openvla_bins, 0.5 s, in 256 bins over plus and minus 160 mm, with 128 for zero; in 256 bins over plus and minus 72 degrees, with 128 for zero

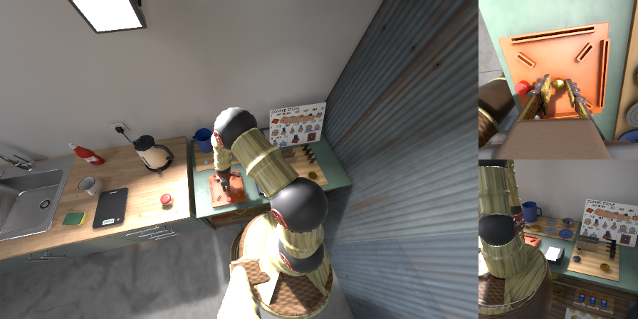R -84 176 1041, 0 50 86, -13 -86 50, 33. Base. Camera 1895, 0 -50 -87

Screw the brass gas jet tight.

128 128 128 128 76 39 64 128 128 128
